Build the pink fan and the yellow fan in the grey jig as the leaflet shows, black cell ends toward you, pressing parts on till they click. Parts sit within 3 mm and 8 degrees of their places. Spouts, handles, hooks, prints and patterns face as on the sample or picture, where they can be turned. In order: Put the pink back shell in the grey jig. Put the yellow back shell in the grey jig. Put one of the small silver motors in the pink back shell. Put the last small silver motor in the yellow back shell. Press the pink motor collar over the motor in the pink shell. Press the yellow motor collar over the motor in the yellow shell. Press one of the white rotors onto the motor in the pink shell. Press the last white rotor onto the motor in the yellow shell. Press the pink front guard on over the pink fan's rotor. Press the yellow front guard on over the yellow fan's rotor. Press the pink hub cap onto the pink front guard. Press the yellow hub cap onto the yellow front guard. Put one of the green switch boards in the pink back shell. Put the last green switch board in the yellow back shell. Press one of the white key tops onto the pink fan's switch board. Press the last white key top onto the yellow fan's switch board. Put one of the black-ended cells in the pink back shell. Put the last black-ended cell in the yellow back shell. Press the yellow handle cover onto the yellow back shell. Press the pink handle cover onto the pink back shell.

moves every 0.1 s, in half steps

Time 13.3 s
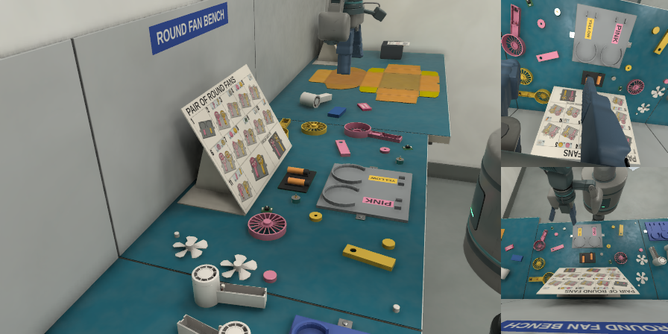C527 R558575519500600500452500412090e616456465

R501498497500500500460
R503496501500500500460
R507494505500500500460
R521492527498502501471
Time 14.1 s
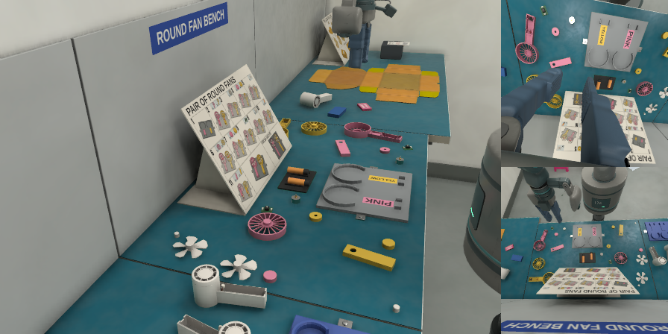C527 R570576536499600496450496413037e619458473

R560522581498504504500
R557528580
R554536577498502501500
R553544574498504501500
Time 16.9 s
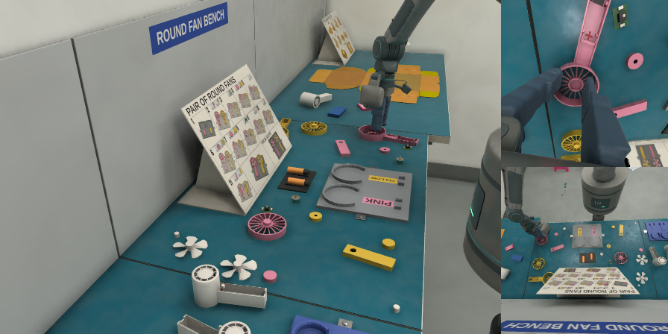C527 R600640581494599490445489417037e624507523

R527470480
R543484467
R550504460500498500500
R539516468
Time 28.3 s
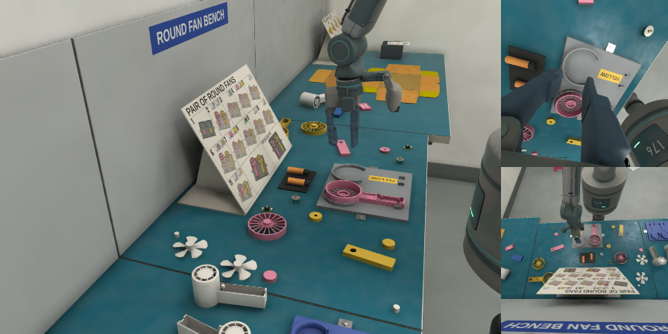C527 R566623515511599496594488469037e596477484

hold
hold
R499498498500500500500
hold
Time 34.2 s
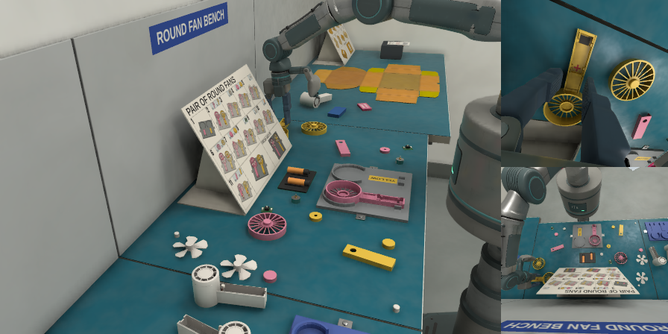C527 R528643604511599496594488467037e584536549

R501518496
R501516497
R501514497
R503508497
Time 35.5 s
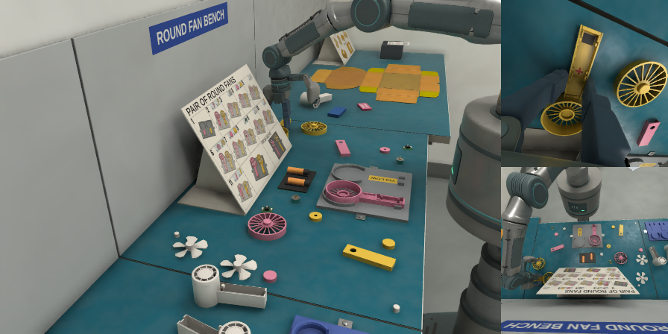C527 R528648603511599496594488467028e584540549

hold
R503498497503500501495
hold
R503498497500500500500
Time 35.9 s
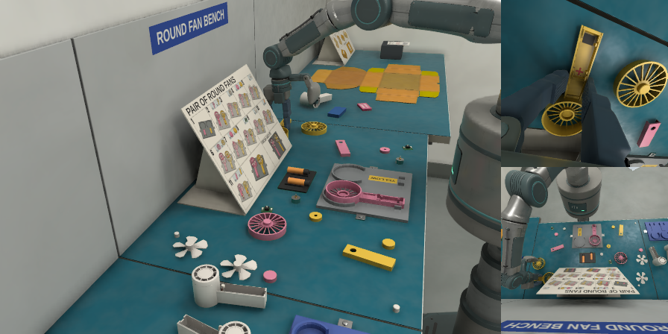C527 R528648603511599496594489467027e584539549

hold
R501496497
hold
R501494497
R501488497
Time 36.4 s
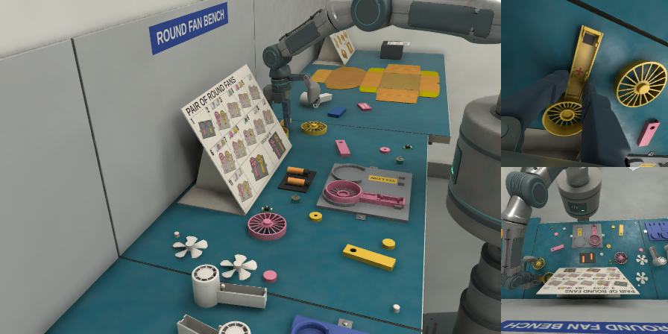C527 R528648603511599496594488467027e584540549

R509478497502504499500
R526466495500510500500
R545456488500528500500
R562454472500554500500
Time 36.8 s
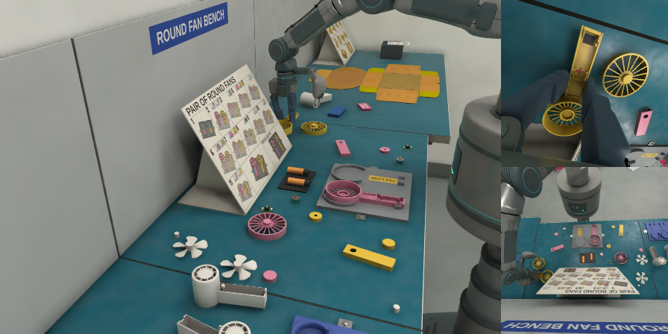C527 R534641602510599495588489453027e586529549

R568458456499574498500
R567466445496582498500
R561474439496586498500
R558480434496586499500
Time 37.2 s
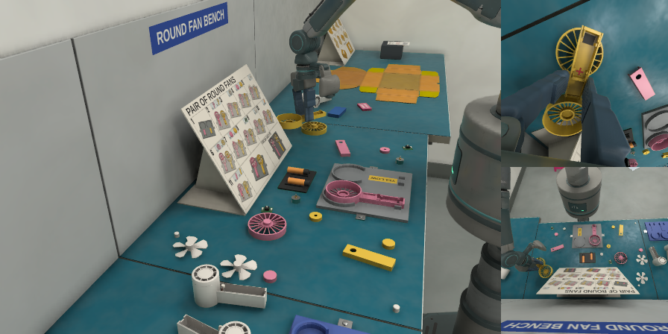C527 R547635591506599489546488412027e593508547

R560482427496586500500
R563486420496586500500
R566490409498584500500
R569492400498576500500
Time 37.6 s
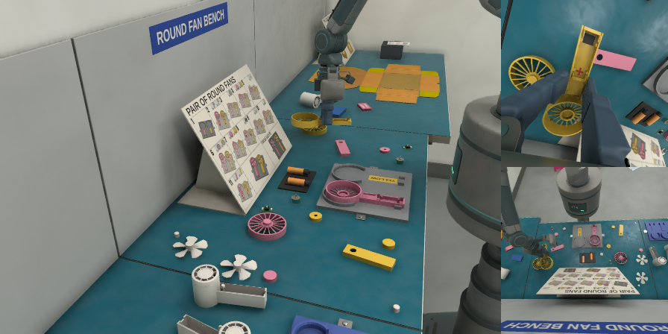C527 R559633577499599487493487401027e600492543

R573496391498558500500
R573502387498532500500
R572510388498512499500
R569516389497504499500
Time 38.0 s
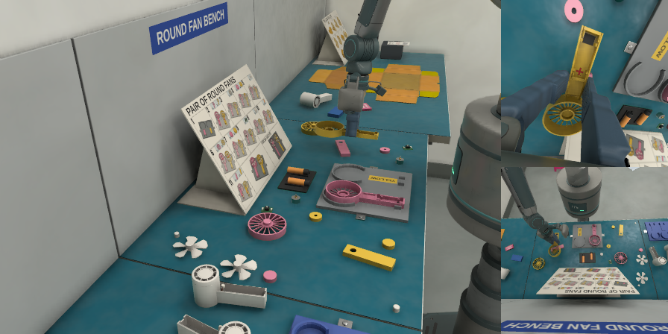C527 R576634551495599487465486407027e604481536

R560520403
R544524430
R526520460
R513510482
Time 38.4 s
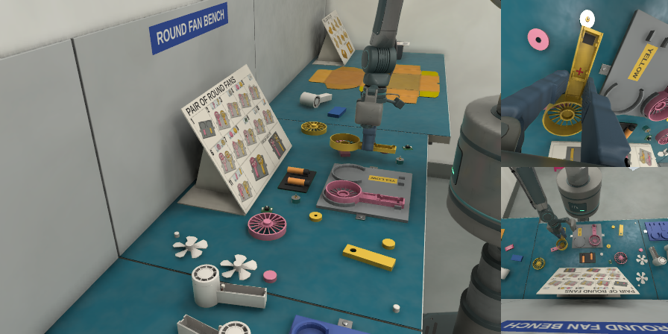C527 R584639539495599487465486407027e603481533

hold
R503498497
hold
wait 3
R502500499
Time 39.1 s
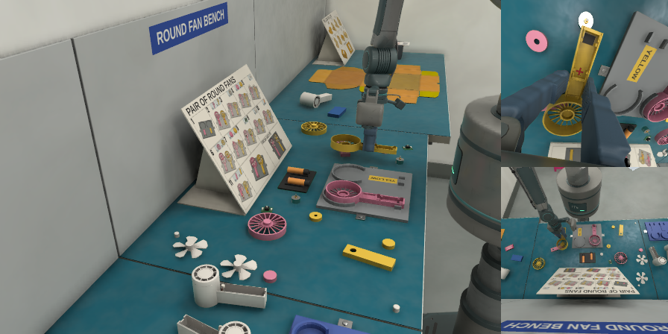C527 R584639538495599487465486407027e602481534

hold
hold
hold
B499503500
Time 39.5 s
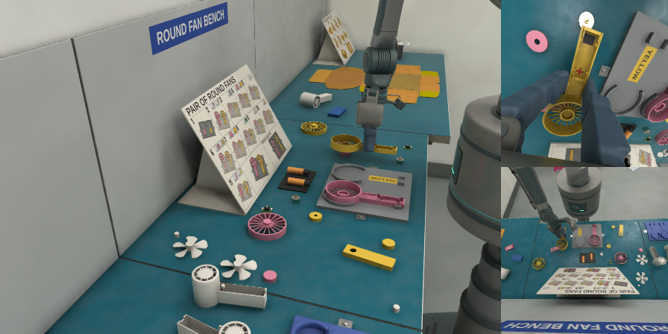C527 R584639539495599487465486407027e602481534

B494513500
B488527500
B482541500
B478549500
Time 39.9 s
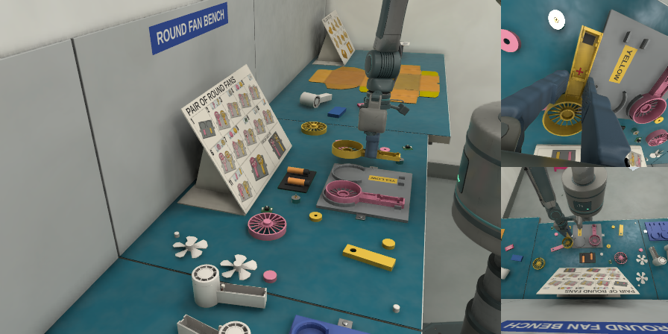C527 R583639525495599486465485407027e602481523

B477551500
B479547500
B484537500
R501500502 B490523500
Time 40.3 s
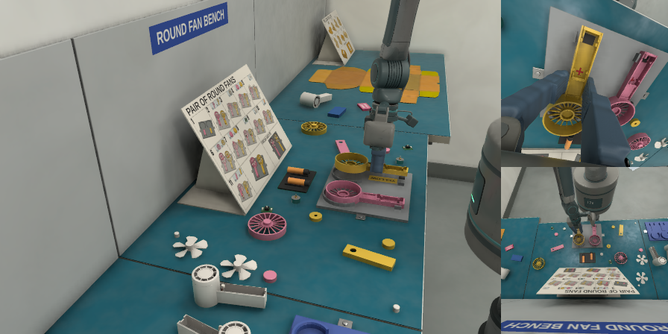C527 R582639505495599487465486407027e600482502

hold
hold
hold
hold
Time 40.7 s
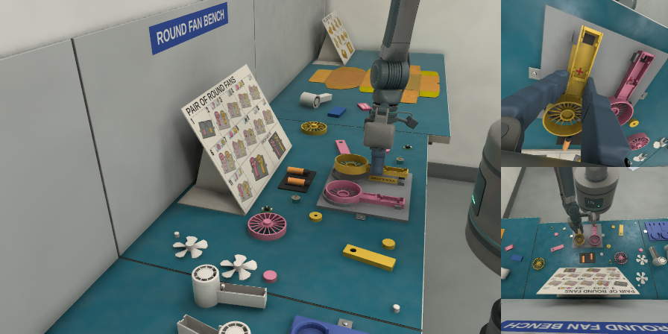C527 R581639505495599486465485408027e600482500

hold
hold
hold
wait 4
R502504499
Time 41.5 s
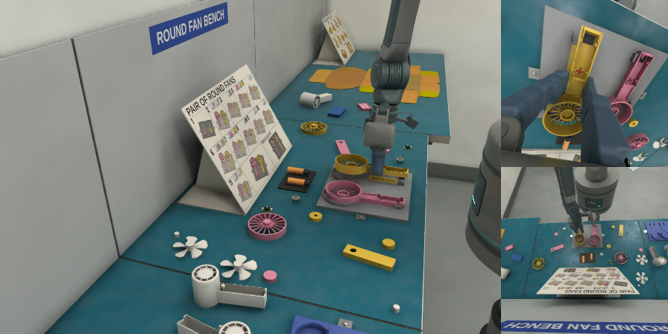C527 R581639505495599487465486407027e600482500

R505516502502498499500
R506524504
R503520503
R502512499
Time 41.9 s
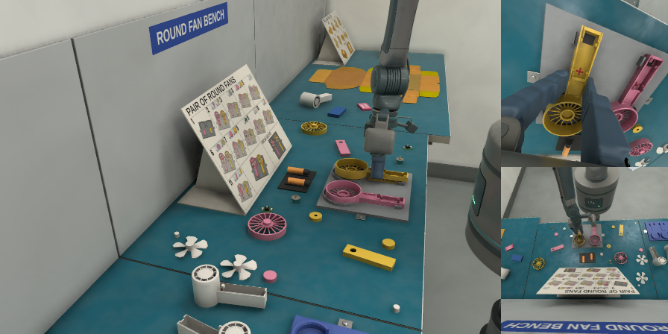C527 R582643505495599487466486407027e598485502

R501508497
R501508497
R501508497
hold
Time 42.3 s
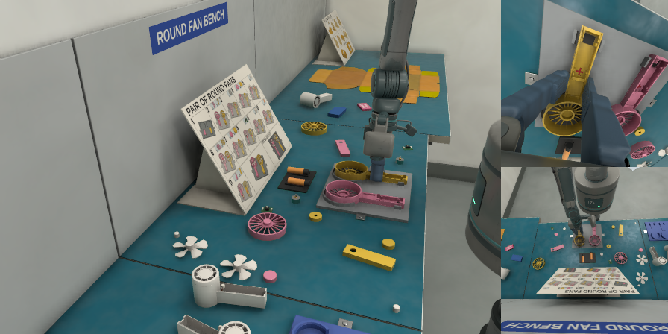C527 R582645505495599487466486407027e597487503

R501500497
hold
hold
R502502499500500500510
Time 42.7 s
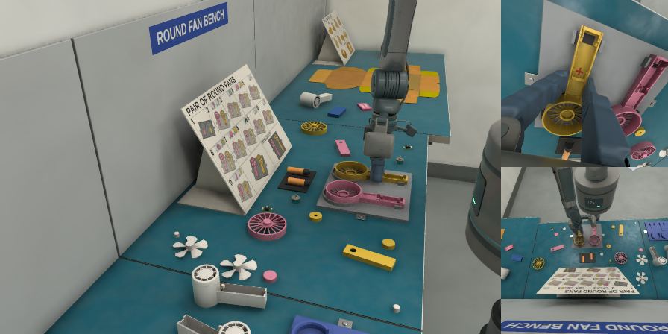C527 R582645505495599487466487407027e597487503

R502502499500500500505
hold
R501500497
R501498497
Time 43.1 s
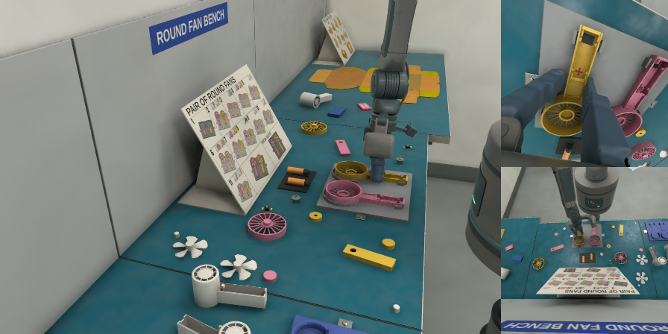C527 R582645506496599488466487407034e597487503

R501492497
R499480498
R499464496
R483454489499498503500
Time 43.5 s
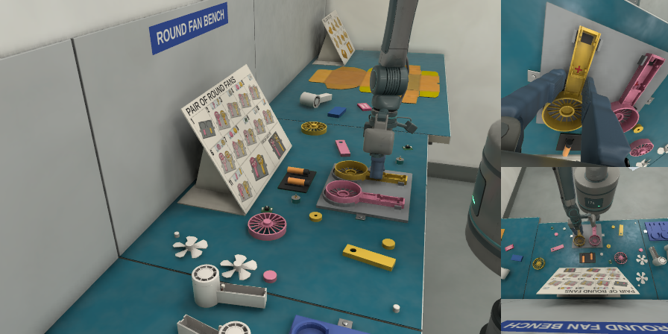C527 R582642506496599487466487407032e599484501

R451454477497496503500
R420462467494494502495
R403474460494494500500
R395484457494494502500
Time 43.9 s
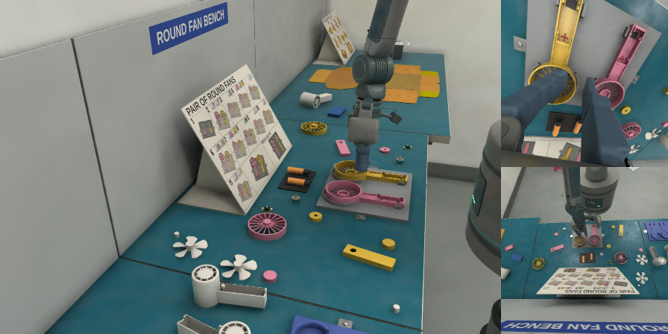C527 R567634500495599484469483406027e595480492

R393492457492492502500
R394498456493492504500
R393504456493494504500
R397510458493494504500
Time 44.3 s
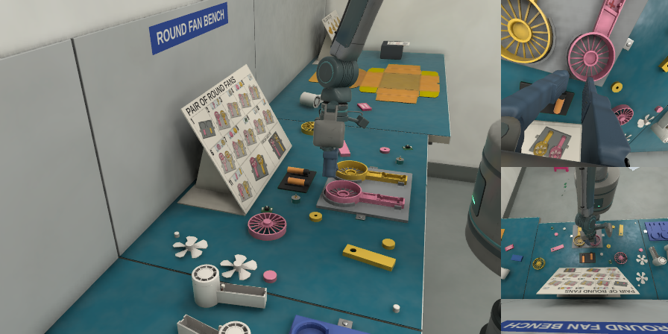C527 R545634491495598480474479406027e586485484

R400520461493494504500
R417526466495496503500
R445524476
R471516488499498502500
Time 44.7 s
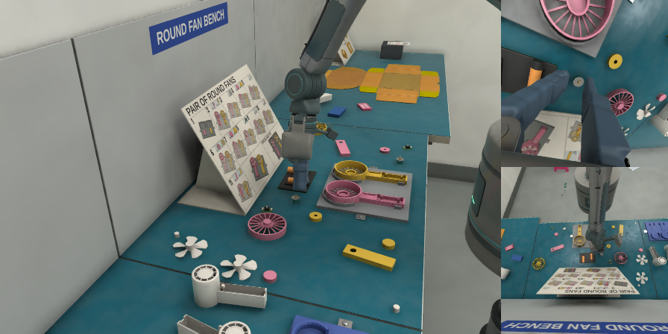C527 R528639484495597477477476406027e577494480

hold
hold
R502498500
hold
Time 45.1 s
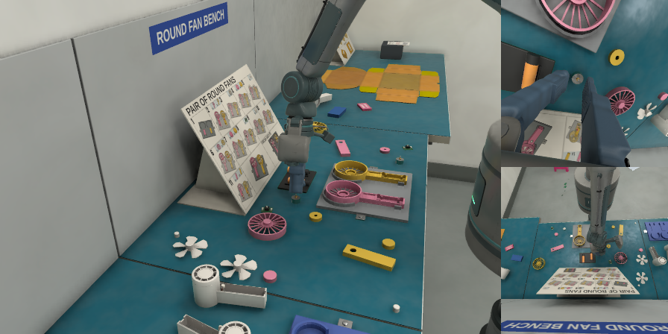C527 R526640483495597476478475406027e576495480

hold
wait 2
R502500500
R501508496
R500516492
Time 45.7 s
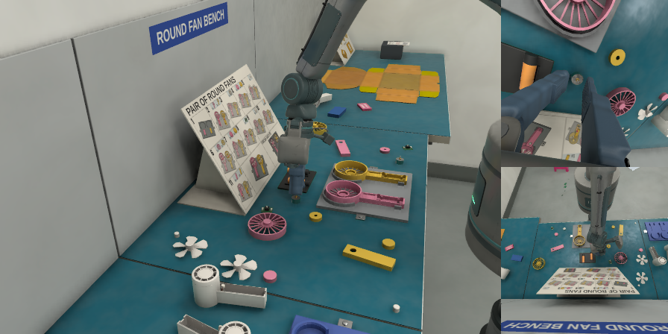C527 R526641483494597476478475406027e575496480

R500518492
R501516496
R502516498
R500514500
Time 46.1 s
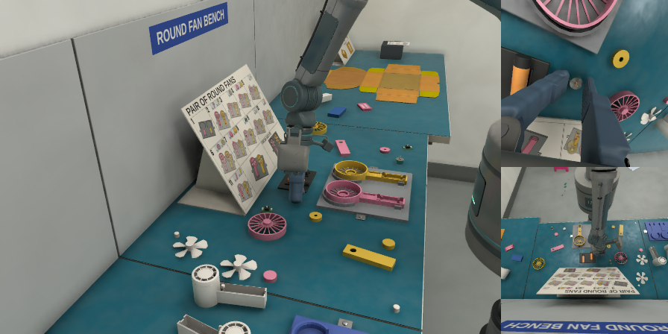C527 R526646482494597476478475406027e573499480

R500508500
R502504500
hold
hold
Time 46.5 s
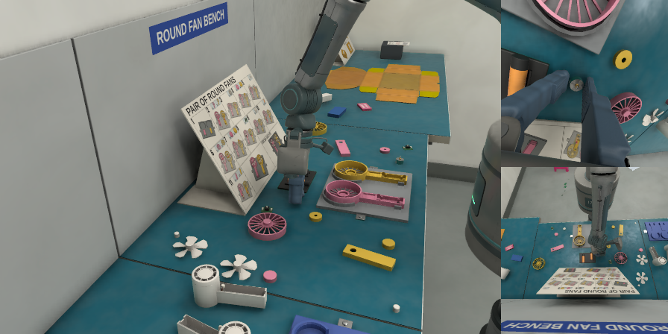C527 R526647482494597476478475406027e573500480

hold
R502498500500502500488
hold
R502498500500500500500
hold
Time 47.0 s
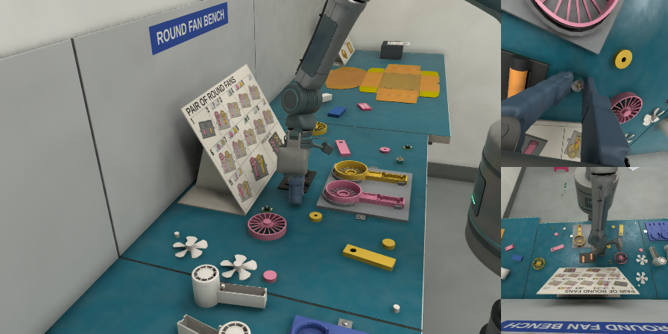C527 R526647482494597476477475406020e573500480

hold
R502496500500500500492
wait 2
R502498500
R502496500
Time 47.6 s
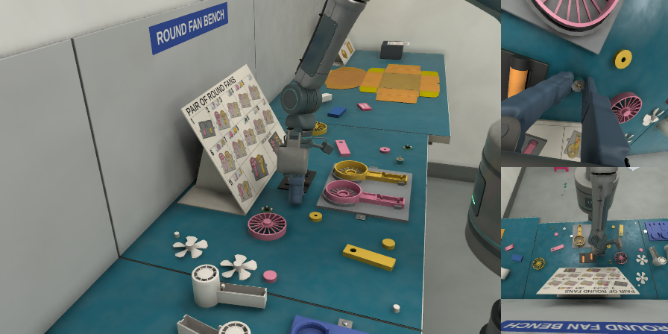C527 R526647482495597476477475406020e573500480

R502492500
R504480501
R510458500
R525444500
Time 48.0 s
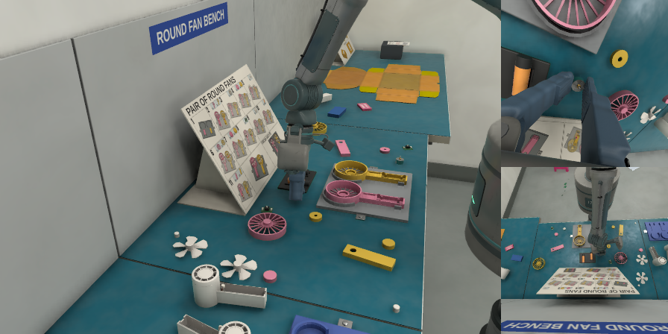C527 R526643482494597476477475406020e575497480

R548444503498502500500
R571456504498504500500
R585472504498504499500
R590490504498504499500
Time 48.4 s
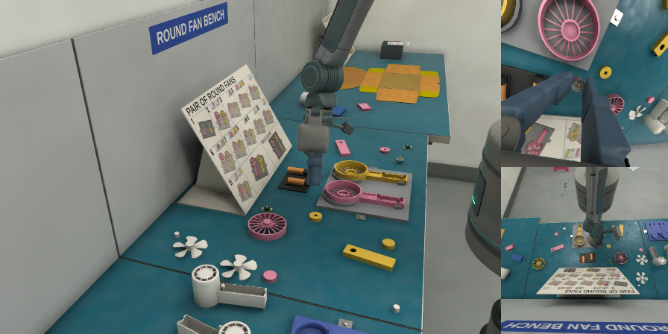C527 R537634483493597475476474406020e583485481

R588508504
R576516505
R554516502499502498500
R533512499
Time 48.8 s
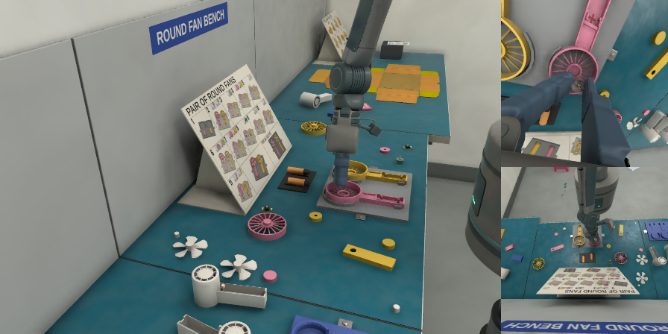C527 R554636484493596474474473407020e587484485

R515506500500500500500
hold
hold
R501498498
hold
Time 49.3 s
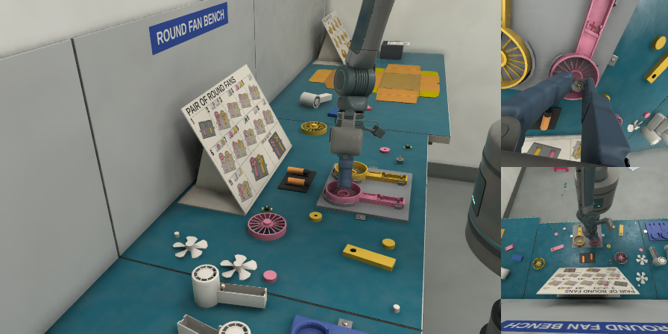C527 R556637484493596474474473407020e587484486

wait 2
R502500499
R502506499498500501500
R502514499496500501500
R502516499
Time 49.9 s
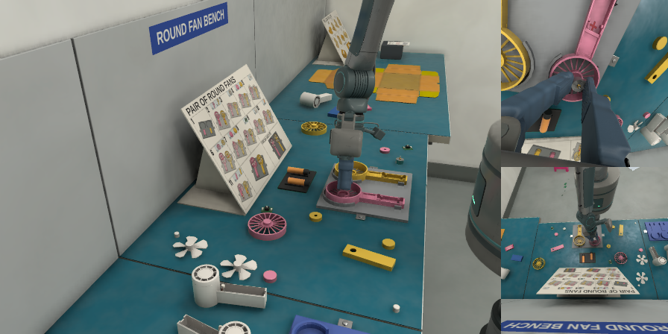C527 R556639484493596473474472408020e586486487

R504514499498500501500
R504508499
R502504499
R502504499
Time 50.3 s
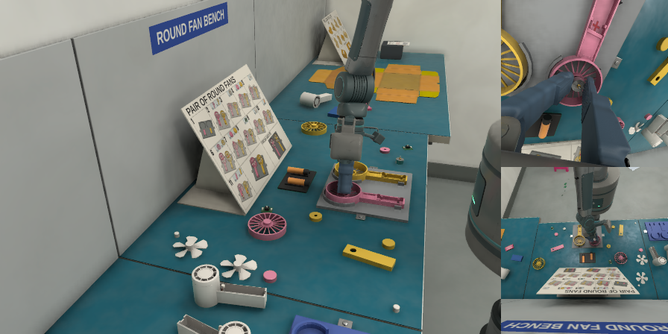C527 R556641484493596472474471408020e585488488

R502506499
R502506499
R502506499
hold
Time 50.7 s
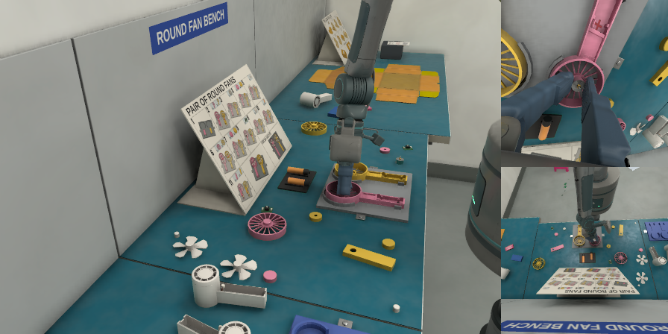C527 R556643484493596472474471408020e585489489

hold
hold
hold
R504500499500500500510
R504500499500500500505
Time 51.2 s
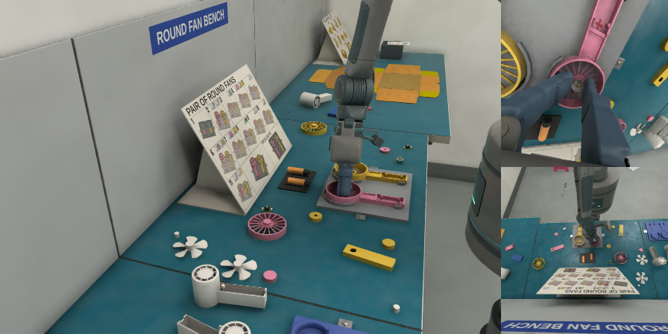C527 R556643484493596472474471408020e584489489

hold
hold
R502496499
R502490499
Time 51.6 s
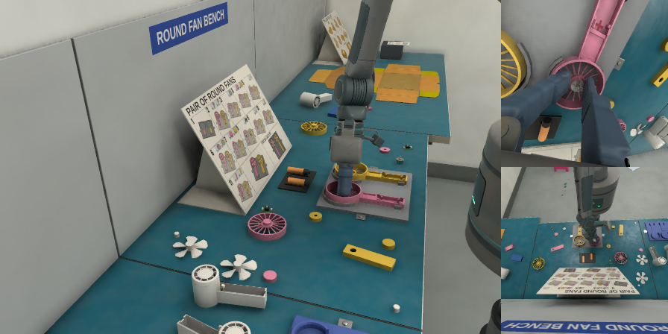C527 R556643484493596472474471408024e584489489

R504480499
R504466501
R516456512
R539458537
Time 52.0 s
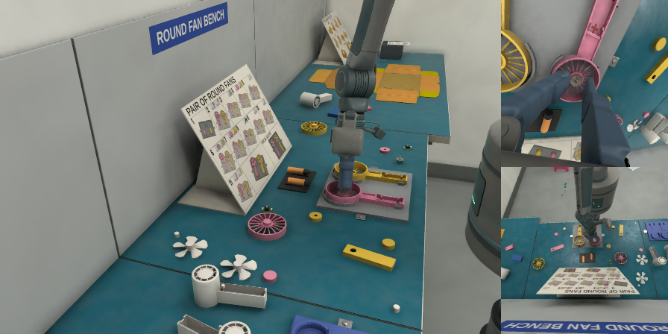C527 R557637485493596472474471408025e588484488

R562466560502498499503
R577476574
R579486578502498499500
R581494580501498498500
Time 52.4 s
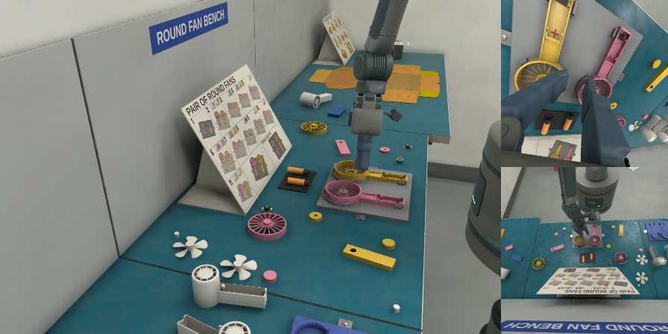C527 R570632497492596473475472407028e600479497

R583498577503498497500
R582502578504498499500
R582506578504498499500
R580512579503498497500
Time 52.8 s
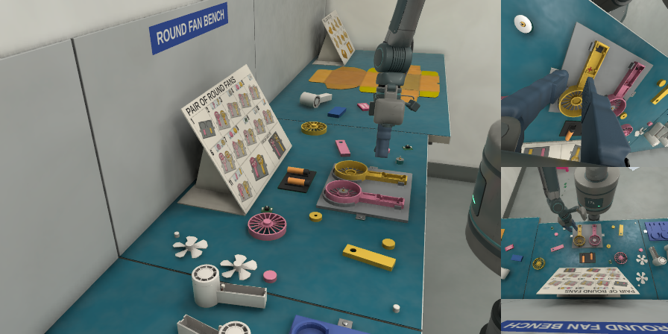C527 R588632516493596474476473407028e612480508

R577518577503496497500
R574526572
R564528561504498499500
R542526539
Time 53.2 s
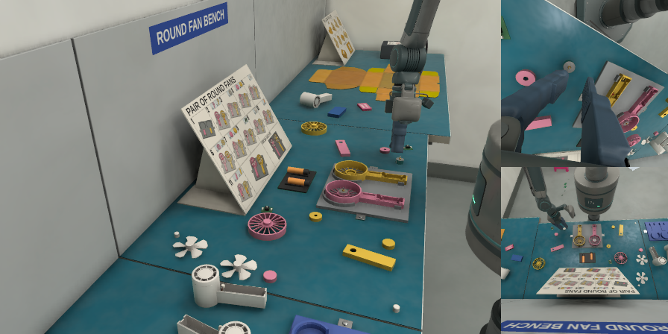C527 R603637532493597475478474406028e622485519

R521518520
R507510504
hold
hold
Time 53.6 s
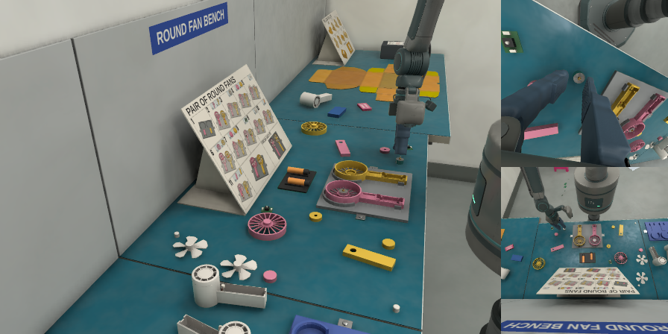C527 R606640534494597475478475406028e623487521

hold
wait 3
R501500496
R500506492
R501514487
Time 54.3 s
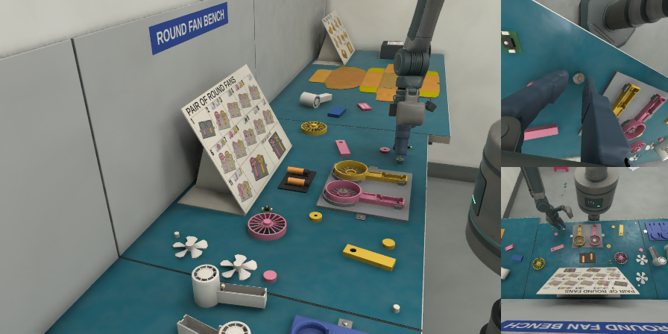C527 R606641534494597476478475406028e623488521

R501516487
R502516489
R501514494
R501512498
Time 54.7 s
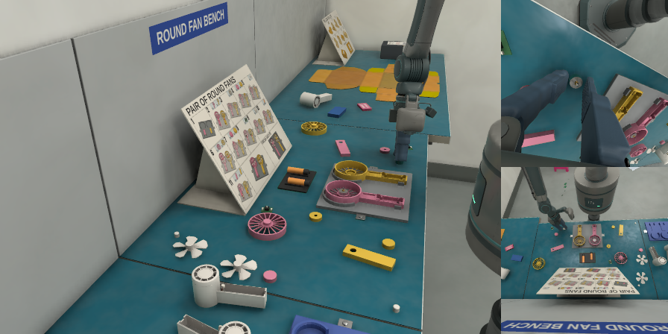C527 R606644532494597476478475406028e622490523

R500510498
R501506498
hold
hold
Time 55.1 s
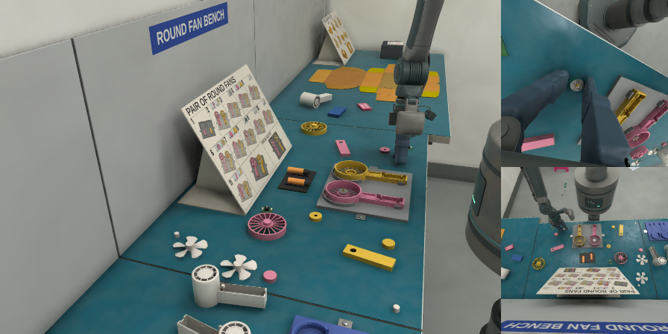C527 R606646532494597476478475406028e621492524

hold
R500498498500500500487
hold
hold
hold
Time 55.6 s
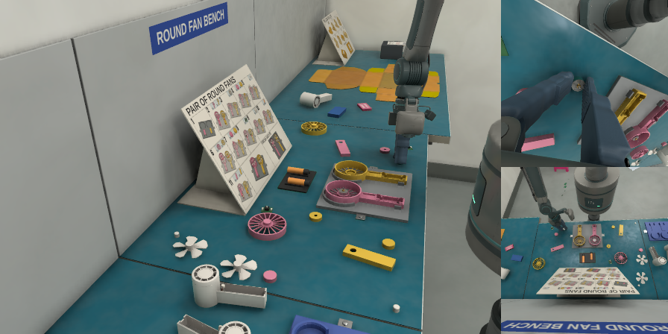C527 R606647532494597476478475406020e621492524

hold
R501496498500500500492
hold
hold
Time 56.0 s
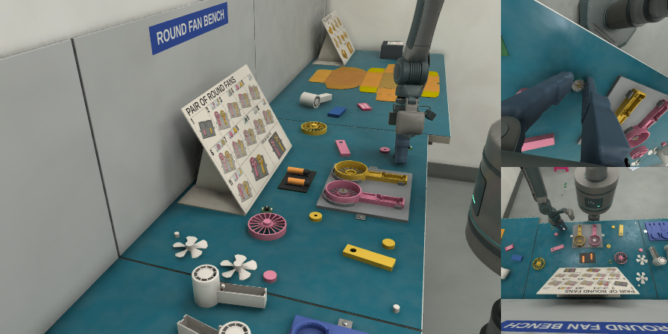C527 R606646532494597475478475406020e621492524

R500498498
R500496498
R500492498
R499480496
R492460492
